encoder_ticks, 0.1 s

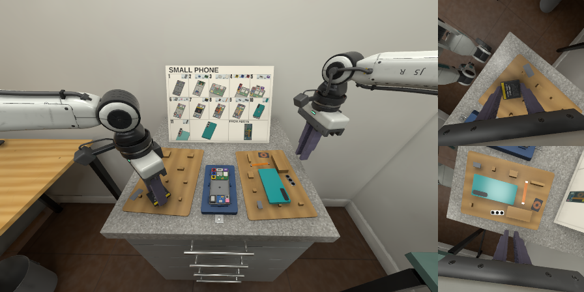R joints 118 39 -123 82 -66 79 -64, 532 -273 68, 0 0 -100, 99 14 0, 14. L joints 111 43 -111 114 102 -79 22, 410 178 27, 0 0 -100, 71 71 0, 51. Torso joints 310. Base. Head 0 40. Camera 155 0 418, 76 0 -64, 0 -100 0
3393,2495,644,2980,1295,2951,1321,14,3309,2538,785,3341,3203,1154,2295,51,310,0,0,2048,2048,2504

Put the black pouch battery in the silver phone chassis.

3393,2496,644,2980,1295,2951,1321,14,3325,2532,797,3340,3218,1140,2339,47,310,0,0,2048,2049,2504
